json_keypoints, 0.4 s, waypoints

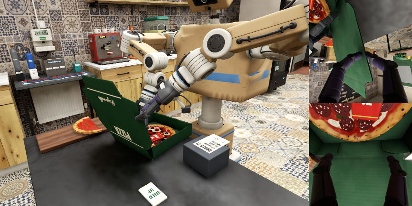R 445 -38 77, 50 0 -86, 1 100 0, 126, tips 0 -73 147, 0 72 148. L 494 107 217, 51 -55 -66, 72 69 -3, 1, tips 0 15 145, 0 -2 146. Base. Camera 784 592 465, -55 -76 -35, -80 60 -4
{"right": {"points": [384.3, -37.5, 180.2, 444.1, -111.0, 76.5, 445.4, 35.1, 76.6], "thumb": [0.0, -73.0, 146.8], "index": [0.0, 71.6, 147.8]}, "left": {"points": [433.4, 173.4, 296.6, 501.8, 114.3, 217.0, 487.0, 100.0, 217.6], "thumb": [0.0, 14.8, 144.6], "index": [0.0, -2.4, 146.0]}, "base": [0.0, 0.0, 0.000]}

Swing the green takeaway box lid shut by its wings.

{"right": {"points": [381.9, -37.4, 188.7, 441.2, -111.5, 85.1, 442.8, 34.6, 84.6], "thumb": [0.0, -73.7, 146.6], "index": [0.0, 74.1, 146.7]}, "left": {"points": [433.5, 171.7, 295.0, 502.4, 112.7, 215.9, 488.1, 98.7, 216.3], "thumb": [0.0, 2.3, 138.9], "index": [0.0, 11.8, 138.9]}, "base": [0.1, 0.1, 0.000]}
